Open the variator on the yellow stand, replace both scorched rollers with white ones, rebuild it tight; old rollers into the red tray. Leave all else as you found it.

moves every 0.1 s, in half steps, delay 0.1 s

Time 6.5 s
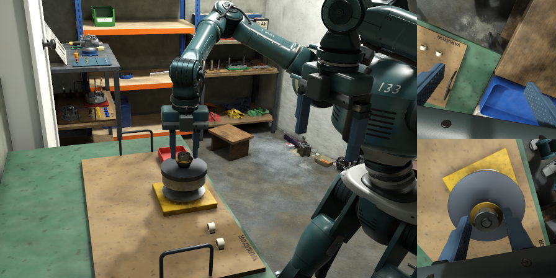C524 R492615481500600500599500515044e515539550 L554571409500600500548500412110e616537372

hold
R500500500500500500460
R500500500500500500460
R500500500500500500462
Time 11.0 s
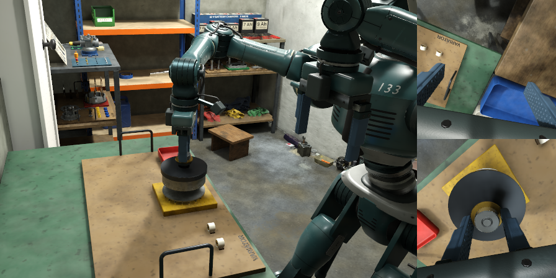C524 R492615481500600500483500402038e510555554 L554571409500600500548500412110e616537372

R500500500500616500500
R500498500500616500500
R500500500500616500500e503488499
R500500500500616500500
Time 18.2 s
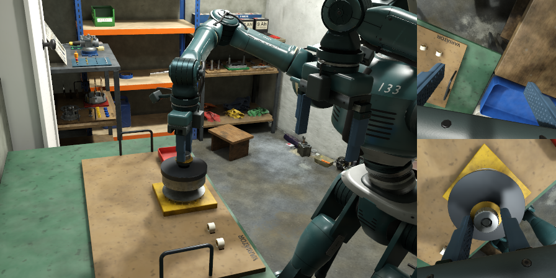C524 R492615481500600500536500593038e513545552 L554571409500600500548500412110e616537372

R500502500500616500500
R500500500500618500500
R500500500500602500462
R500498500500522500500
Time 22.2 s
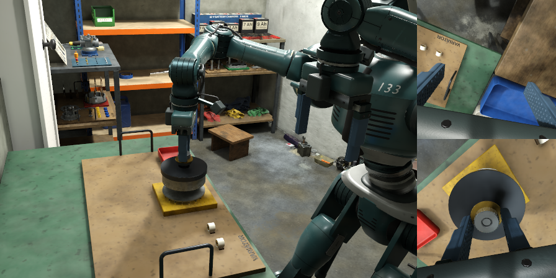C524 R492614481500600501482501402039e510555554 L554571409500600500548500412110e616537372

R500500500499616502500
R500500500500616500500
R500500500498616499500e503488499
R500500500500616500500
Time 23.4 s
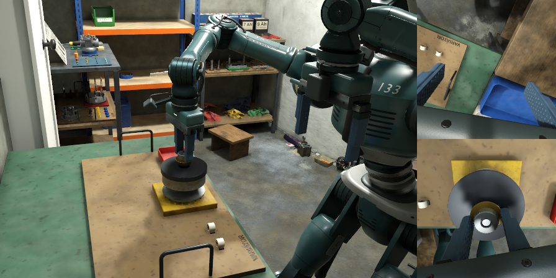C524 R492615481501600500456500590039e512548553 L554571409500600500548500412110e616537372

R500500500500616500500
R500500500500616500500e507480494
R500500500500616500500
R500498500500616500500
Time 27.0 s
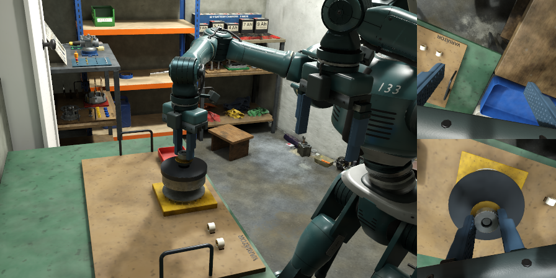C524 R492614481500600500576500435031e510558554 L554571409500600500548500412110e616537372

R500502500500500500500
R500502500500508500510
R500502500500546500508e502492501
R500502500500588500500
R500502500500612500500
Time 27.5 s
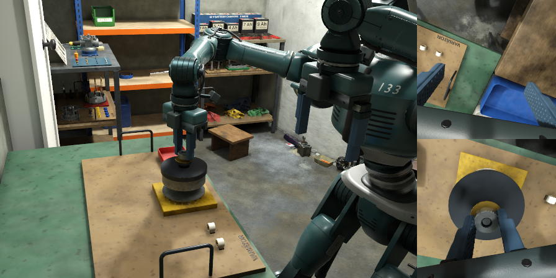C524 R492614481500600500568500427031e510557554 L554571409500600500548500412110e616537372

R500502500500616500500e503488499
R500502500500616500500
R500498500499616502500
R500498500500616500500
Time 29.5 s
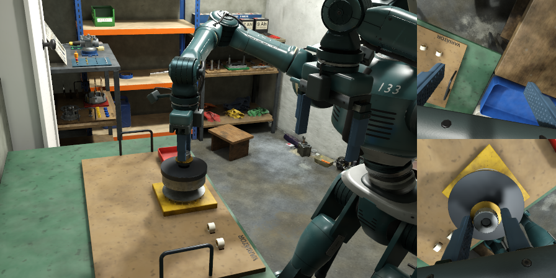C524 R492614481500600500527500596039e513546553 L554571409500600500548500412110e616537372

R500498500500614500500
R500500500500616500500
R500500500500600500461
R500500500500524500500
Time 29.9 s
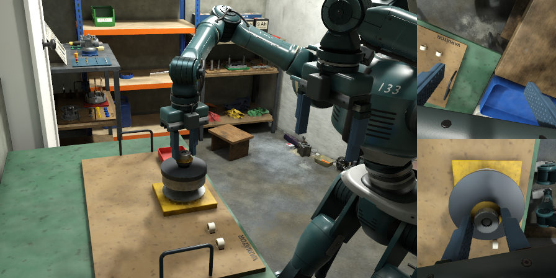C524 R492614481500600500589500545039e514542551 L554571409500600500548500412110e616537372

R500500500500440500500e497504501
R500500500500394500500
R500500500500384500500
R500500500500382500500
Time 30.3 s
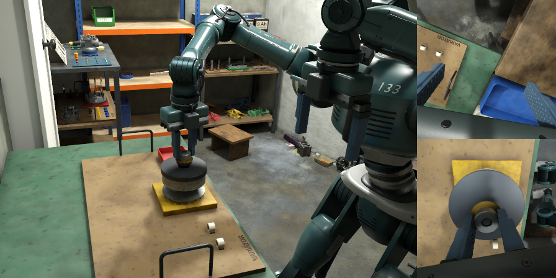C524 R492614481500600500578500562031e514542552 L554571409500600500548500412110e616537372

R500500500500384500500
R500500500500384500500e497512503
R500500500500384500500
R500500500500384500500
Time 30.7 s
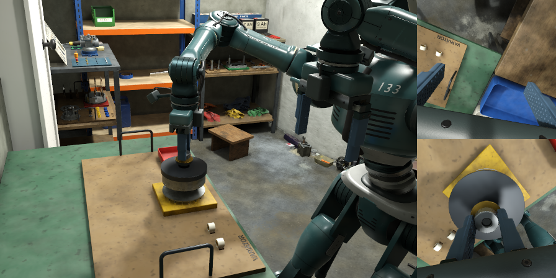C524 R492614481500600500506500600031e513546553 L554571409500600500548500412110e616537372

R500498500500382500500
R500498500500384500500
R499498502500384500500e498508504
R499498502500384500500
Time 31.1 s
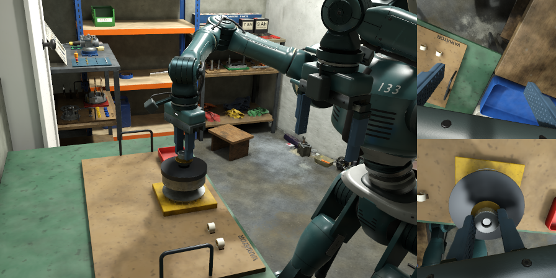C524 R492614481501600500430500571031e512550553 L554571409500600500548500412110e616537372

R499498502500384500500
R499498502500384500500
R499498502500384500500e499504502
R499498502500384500500
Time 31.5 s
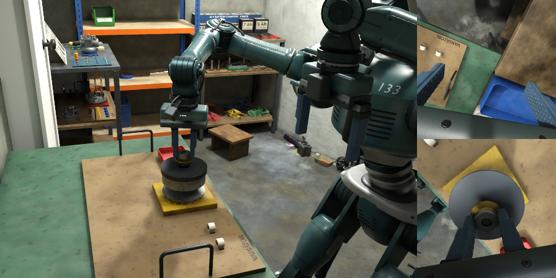C524 R492614481501600500400501496031e511552554 L554571409500600500548500412110e616537372

R499498502500384500500
R499498502500384500500
R499498502500384500500
R499496502500384500500e499504502
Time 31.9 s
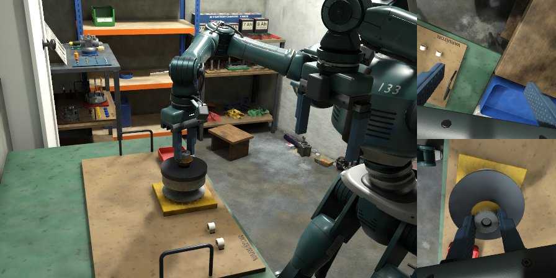C524 R492614481500600500436500423031e511554554 L554571409500600500548500412110e616537372

R499496502500384500500
R499496502500384500500
R499496502500382500500
R500498500500384500500e499506502
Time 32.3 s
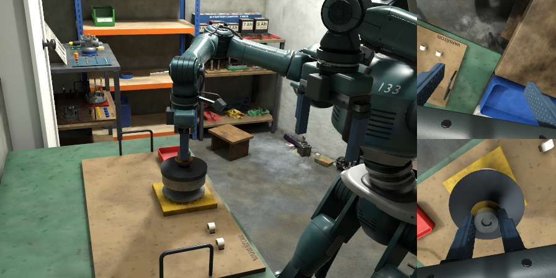C524 R492614481500600500514500401031e510556554 L554571409500600500548500412110e616537372

R500500500500392500500
R500500500500430500500
R500500500500472500500
hold
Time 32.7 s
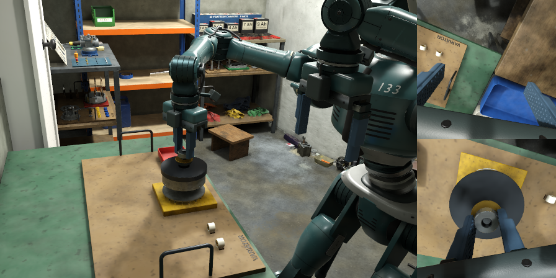C524 R492613481500600500575500434031e510557555 L554571409500600500548500412110e616537372

hold
R500474500
R498452495500504500500
R499454467500514500500
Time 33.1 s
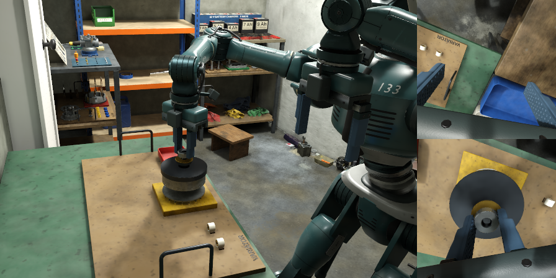C524 R492612481500600500577500436031e510557555 L554571409500600500548500412110e616537372

R499478436500526500500e494478437
R497510416502532501500
R496534407499536502500
R496556412499536502500
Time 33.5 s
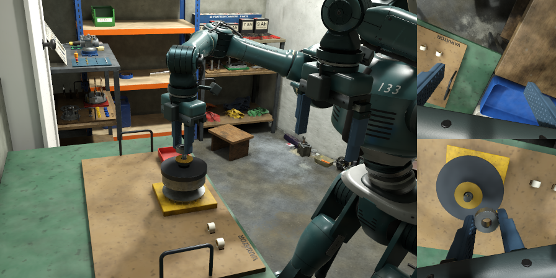C524 R491607470501600500566500425031e509553543 L554571409500600500548500412110e616537372

R496568418499534502500
R497582431500534500500
R496590442499534502500
R496594453497534501500
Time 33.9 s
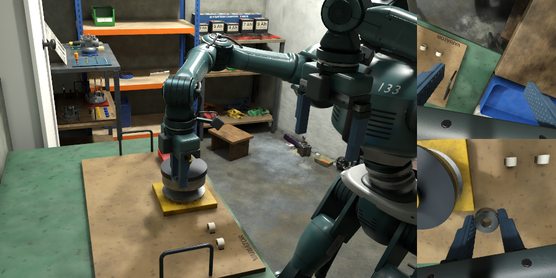C524 R491620453501600501545500410031e508559526 L554571409500600500548500412110e616537372

R498592460497532501500
R497582471499520502500
R498568480
R500544489
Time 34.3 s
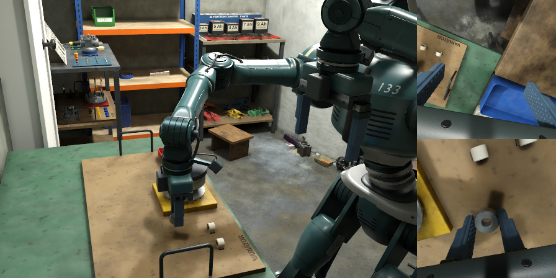C524 R491639444500600500525500403031e509569516 L554571409500600500548500412110e616537372

R499522497500500500510
R500508500500500500507
hold
hold
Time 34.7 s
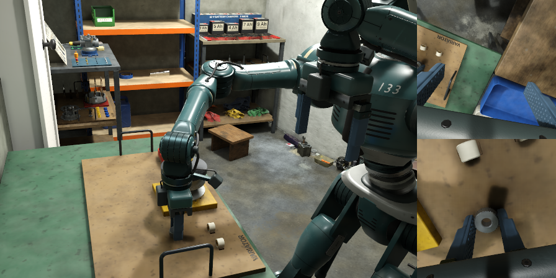C524 R491645443500600500524500403031e510573513 L554571409500600500548500412110e616537372

hold
hold
hold
hold
R499458502500514500500e499470506
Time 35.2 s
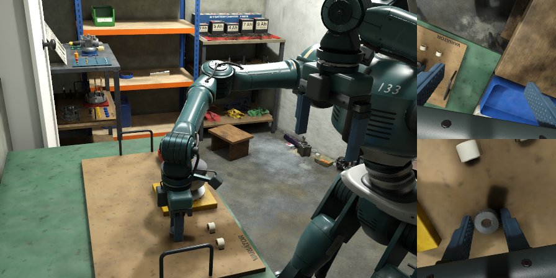C524 R491646443500600500524500403038e510573513 L554571409500600500548500412110e616537372

R500416504498526499503e498446514
R500392511498532499500
R502398520501532498507
R501400529500532500500
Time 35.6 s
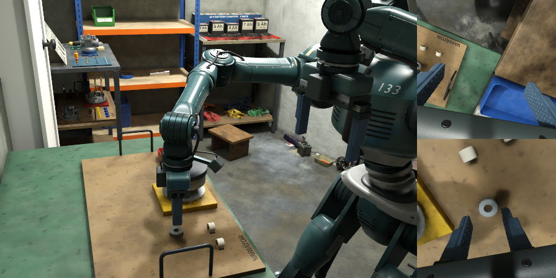C524 R491632444500600500510500400041e510564516 L554571409500600500548500412110e616537372

R502408540500532500504
R503426560500532500500
R503448580501532498504
R503472595501532498500
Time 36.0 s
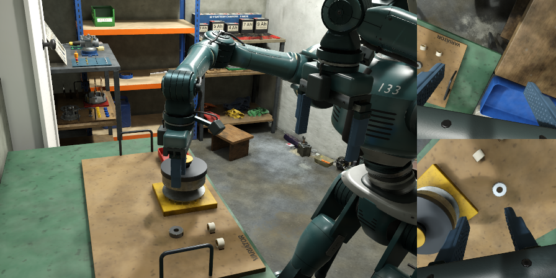C524 R491613452500600500486500401049e509554526 L554571409500600500548500412110e616537372

R505488602501530498504
R506498605501530498500
R504500597500530500500e514494595
R502500562500520500500e511496557
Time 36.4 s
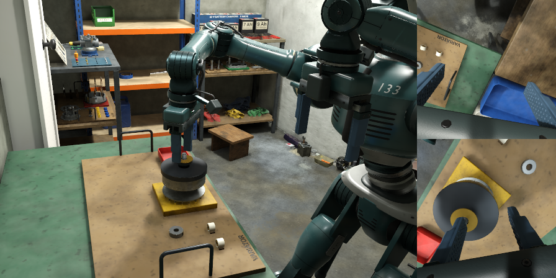C524 R492609473500600500464500407057e510552547 L554571409500600500548500412110e616537372

R501500522
hold
hold
R500528500
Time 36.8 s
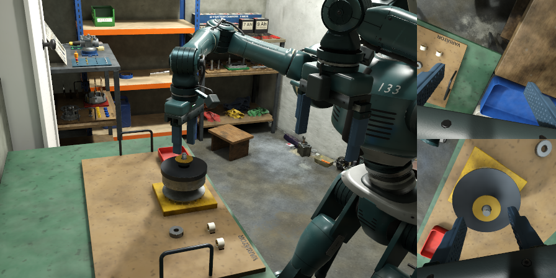C524 R492609481500600500456500410057e511552554 L554571409500600500548500412110e616537372

R501554498
R501550498503500499500
R501524498
R500506500
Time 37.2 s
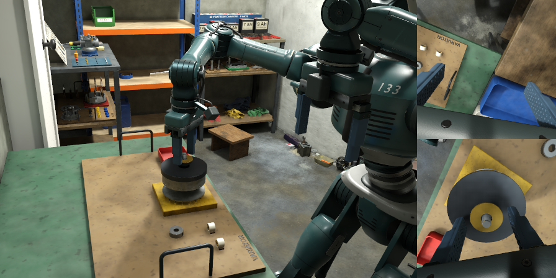C524 R492617481500600500456501410057e510555554 L554571409500600500548500412110e616537372

hold
hold
R500500500500500500460
R500500500500500500460
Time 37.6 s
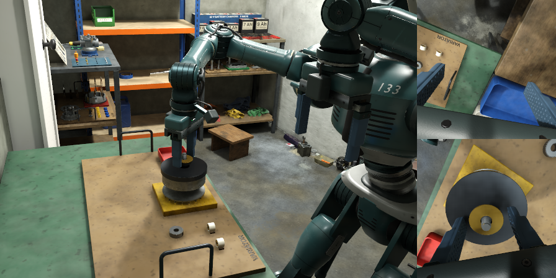C524 R492617481500600501456501410057e510555554 L554571409500600500548500412110e616537372

R500500500500500500460
R500500500500500500460
R500500500500500500490
R500500500500500500490
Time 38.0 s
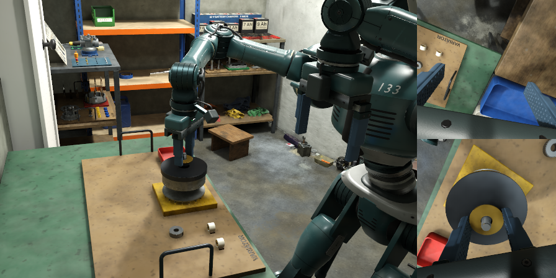C524 R492617481500600501456501410043e510555554 L554571409500600500548500412110e616537372

R500488500500500500490
R500466500
R501450498
R501444498
R499454482
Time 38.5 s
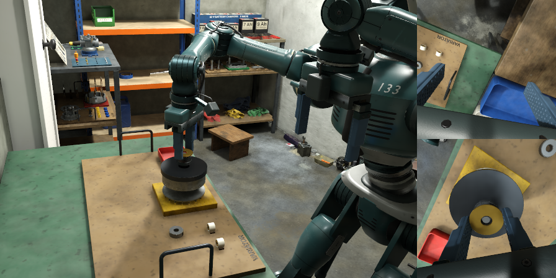C524 R492612481500600501456501410043e511553554 L554571409500600500548500412110e616537372

R497470451
R496494422e493486423
R495518404
R494538402
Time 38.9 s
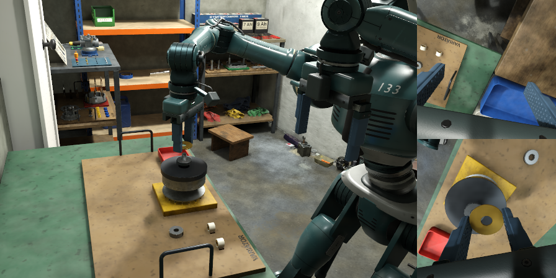C524 R492605472501600501456501410043e510550545 L554571409500600500548500412110e616537372

R496558407
R495574420
R495590435
R497594451
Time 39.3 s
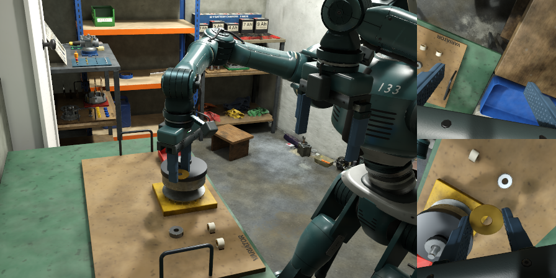C524 R491616452501600501456502410043e509555525 L554571409500600500548500412110e616537372

R497594462
R496586472
R498578484499500502500
R499556493
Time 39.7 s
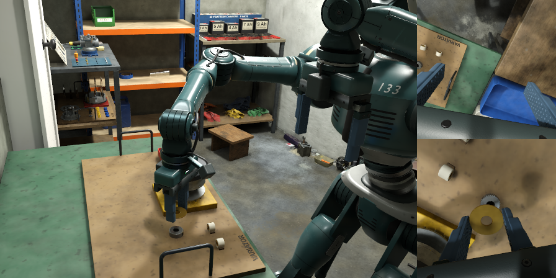C524 R491635444501600501456501410043e510566515 L554571409500600500548500412110e616537372

R499534497
R500514500500500500510
R500504500500500500508
hold
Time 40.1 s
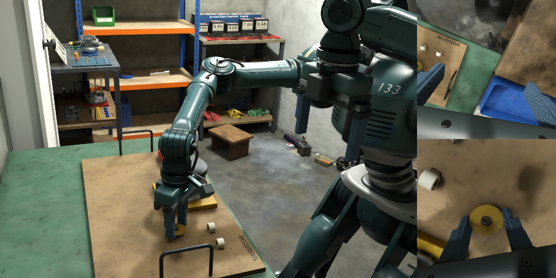C524 R490644443500600500456501410046e510570513 L554571409500600500548500412110e616537372

hold
hold
hold
R501454507e498468510
R502408516500502500500e497442527
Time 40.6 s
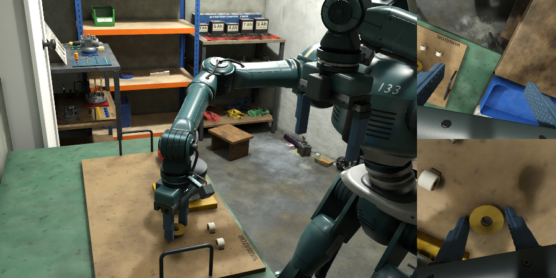C524 R491643443501600501456501410051e510570513 L554571409500600500548500412110e616537372

R502386527
R503394538500504500500
R503402555500504500500
R504416571501504498500
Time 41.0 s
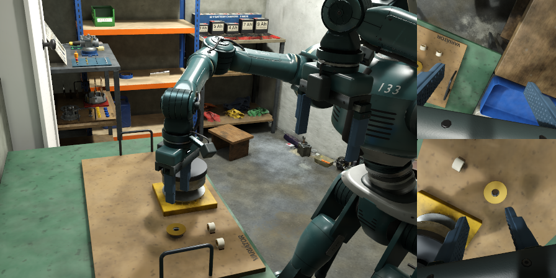C524 R491621449500600500454500411051e509558521 L554571409500600500548500412110e616537372

R505440591
R506462605501504498500
R505484611
R505494606500502500500e513496603
